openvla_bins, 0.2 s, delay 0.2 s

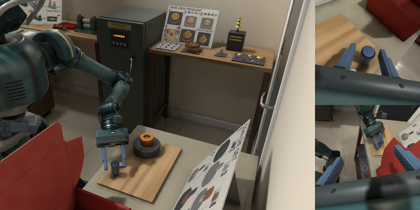R -365 68 735, 56 14 82, 83 -14 -55, 110. L -142 201 936, 17 90 -41, -97 8 -22, 50. Camera 700, 3 -87 -50

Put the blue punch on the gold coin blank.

128 128 128 128 128 128 255 128 128 128 128 128 129 47
